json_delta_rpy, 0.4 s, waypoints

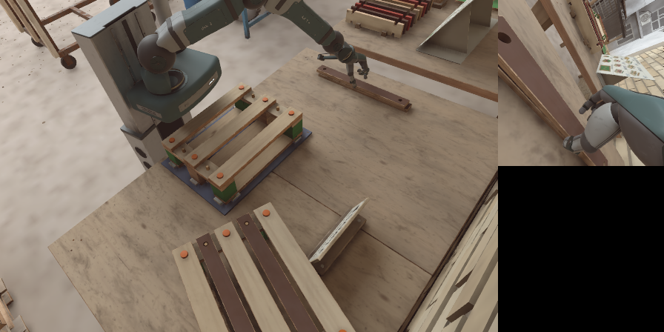R 540 536 895, 36 -10 -93, 27 96 0, 34, tips 15 13 125, 16 81 125, 7 44 75. Base. Camera 846 -558 1738, -42 47 -77, 83 55 -12

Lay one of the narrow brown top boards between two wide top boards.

{"arm": {"position": {"x": 0.2, "y": 0.4, "z": -12.8}, "rotation": {"roll": 0.0, "pitch": -0.2, "yaw": -0.1}, "thumb": {"thumb_x": -0.1, "thumb_y": 0.1, "thumb_z": 0.0}, "index": {"index_x": 0.0, "index_y": 0.1, "index_z": 0.0}, "middle": {"middle_x": 0.1, "middle_y": 0.1, "middle_z": -0.2}}}
